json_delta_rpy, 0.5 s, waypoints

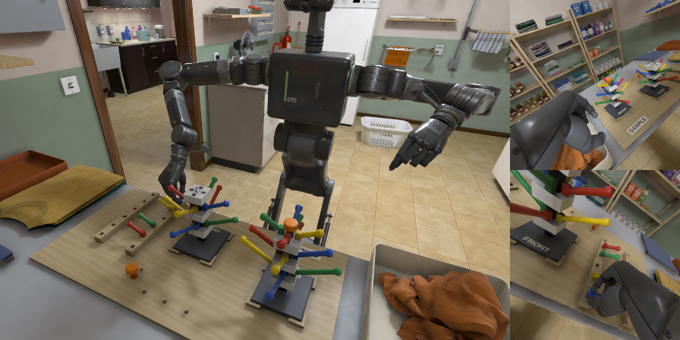R 434 -321 55, 0 11 -99, 100 -7 -1, 0, tips 15 37 124, 16 59 125, 6 44 67, -10 40 59, -21 39 54. L 360 325 313, 15 -39 -91, -93 26 -26, 18, tips 15 -24 124, 16 -70 125, 6 -44 74, -10 -40 66, -22 -39 60. Base. Camera 1063 235 644, -80 -34 -50, -40 92 2

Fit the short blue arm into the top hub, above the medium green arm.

{"right": {"position": {"x": -0.2, "y": 0.3, "z": 17.1}, "rotation": {"roll": 0.0, "pitch": 0.0, "yaw": -0.3}, "thumb": {"thumb_x": 6.0, "thumb_y": 36.4, "thumb_z": -19.8}, "index": {"index_x": 6.8, "index_y": -35.7, "index_z": -20.9}, "middle": {"middle_x": -0.1, "middle_y": -0.1, "middle_z": -0.3}, "ring": {"ring_x": -0.1, "ring_y": 0.2, "ring_z": -0.6}, "little": {"little_x": 1.1, "little_y": -1.0, "little_z": 0.1}}, "left": {"position": {"x": 0.1, "y": 0.0, "z": 0.0}, "rotation": {"roll": -0.1, "pitch": 0.0, "yaw": 0.0}, "grip": 0.18, "thumb": {"thumb_x": 0.0, "thumb_y": -0.1, "thumb_z": 0.0}, "index": {"index_x": -0.1, "index_y": 0.4, "index_z": -0.1}, "middle": {"middle_x": -0.1, "middle_y": -0.1, "middle_z": 0.3}, "ring": {"ring_x": 0.0, "ring_y": -0.1, "ring_z": 0.0}, "little": {"little_x": 0.5, "little_y": 0.0, "little_z": -0.6}}, "base": {"forward": -0.1, "left": 0.1, "turn_left": 0.0}}
